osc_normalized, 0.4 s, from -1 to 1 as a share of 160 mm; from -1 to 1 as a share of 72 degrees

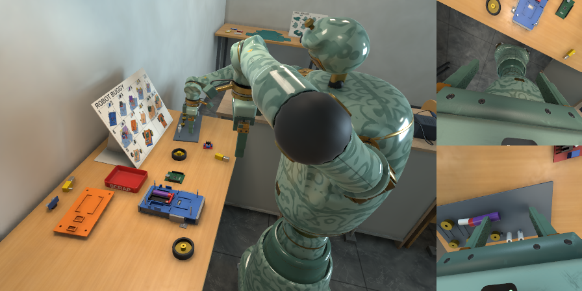R 493 -454 36, 1 0 -100, 0 100 0, 73. L 333 102 350, 0 0 -100, 0 -100 0, 110. Base. Camera 413 679 728, -4 -82 -57, -100 -1 9

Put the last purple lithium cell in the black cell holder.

[-0.014, -0.004, 0.110, -0.004, 0.011, 0.000, -0.32, 0.000, 0.000, 0.000, 0.000, 0.000, 0.000, -1.00, 0.000, 0.000, 0.000]
